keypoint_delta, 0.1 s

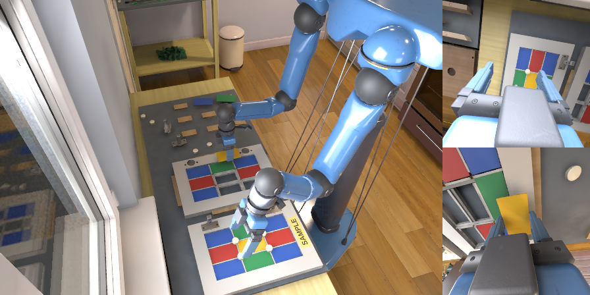R 14 1084 1005, 4 100 -2, -24 3 97, 54. L 43 914 502, -32 92 -24, -29 14 95, 94. Base. Camera 1152, -1 72 69, 100 1 0

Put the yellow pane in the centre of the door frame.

R493498441501500506502502486 L500500500500500500500500500
